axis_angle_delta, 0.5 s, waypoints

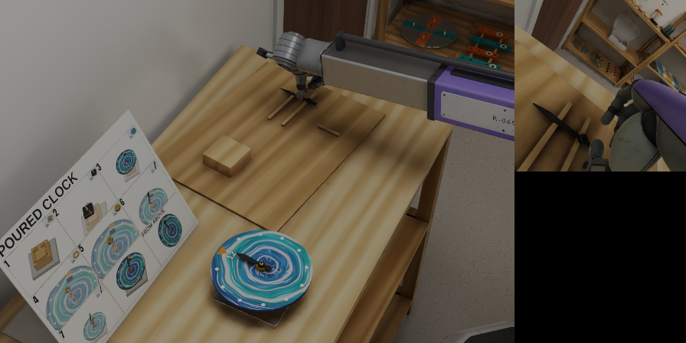R 686 -342 55, -1 -2 -100, -34 -94 3, 8, tips 18 29 103, 18 67 105, 6 36 86, -9 32 78, -18 32 70. Base. Camera 390 1247 1369, 18 -69 -70, -96 -26 1

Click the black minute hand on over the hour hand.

position: 0.0 -0.5 -4.1; rotation: -0.69 -0.11 -0.72 0.7; index: 0.0 0.0 0.0; middle: 0.0 0.0 0.0; ring: 0.0 0.0 -0.1; little: 0.0 0.0 0.0
base: 0.0 0.0 0.0
